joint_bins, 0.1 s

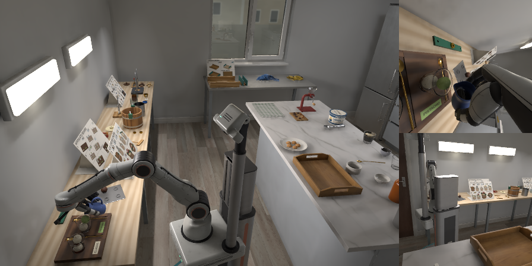R joints 15 37 85 -78 91 42, 556 -319 137, -58 -14 -81, 24 -97 -1, 63, tips 21 25 177, 30 109 178, 6 110 178, -18 103 173, -39 117 155. Torso joints 472. Base. Camera 449 968 1242, -33 -82 -47, -93 37 1

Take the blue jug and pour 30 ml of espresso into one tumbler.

128 128 128 128 128 128 89 128 128 128 128 128 128 128 128 128 128 128 128 128 128 128 128 128 128 128
